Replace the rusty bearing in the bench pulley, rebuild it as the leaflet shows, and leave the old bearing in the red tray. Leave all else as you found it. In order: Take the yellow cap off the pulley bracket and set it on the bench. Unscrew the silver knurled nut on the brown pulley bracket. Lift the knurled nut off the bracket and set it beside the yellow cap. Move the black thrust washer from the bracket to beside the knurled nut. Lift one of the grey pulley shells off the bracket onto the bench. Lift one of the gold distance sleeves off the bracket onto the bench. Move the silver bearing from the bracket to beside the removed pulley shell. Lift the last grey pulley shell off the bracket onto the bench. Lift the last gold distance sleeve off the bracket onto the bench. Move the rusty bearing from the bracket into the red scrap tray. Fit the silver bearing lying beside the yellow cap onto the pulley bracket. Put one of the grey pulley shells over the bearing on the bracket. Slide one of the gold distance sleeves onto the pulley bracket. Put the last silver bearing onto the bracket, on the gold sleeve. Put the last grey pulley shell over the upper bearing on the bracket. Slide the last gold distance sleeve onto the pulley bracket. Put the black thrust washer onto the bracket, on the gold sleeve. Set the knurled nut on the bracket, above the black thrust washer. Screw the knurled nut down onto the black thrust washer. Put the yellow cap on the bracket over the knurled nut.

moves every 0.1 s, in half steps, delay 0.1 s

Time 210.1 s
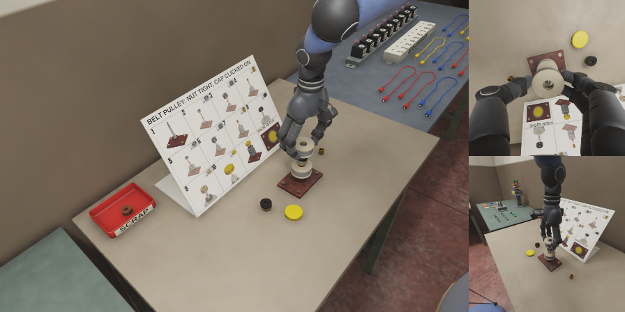C542 R539655418500600500414500448048t500465676i515535678m485536678e638538454

R500534497e494522514
R503524497
R503522497t500510498i500492498m500491498
R500514497t500503499i500497499m500497499
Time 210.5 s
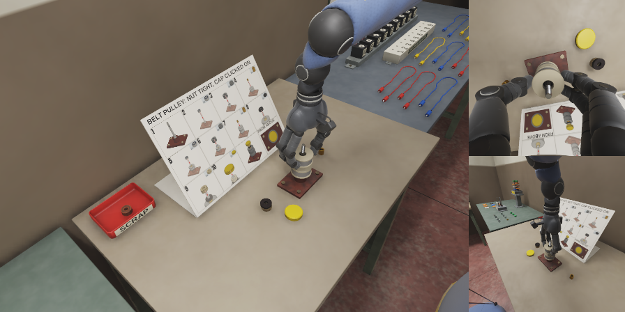C542 R540663418500600500415500448048t500465676i515535678m485536678e635541456

Rt500499500i500501500m500501500
R500500497t500498500i500502500m500502500
Rt500497500i500503500m500503500
Rt500496500i500504500m500504500
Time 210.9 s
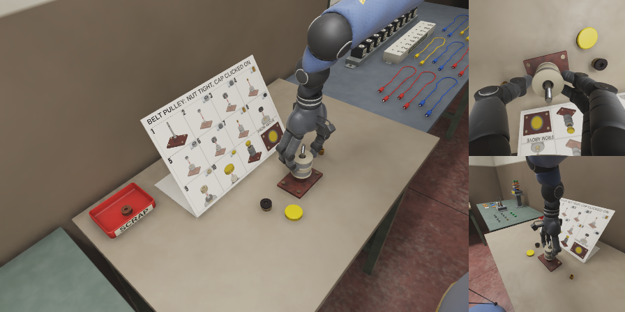C542 R539665418500600500415500448052t500462676i515537678m485537678e635543457

Rt500493500i500507500m500507500
Rm500505500
Ri500504500
R500490497
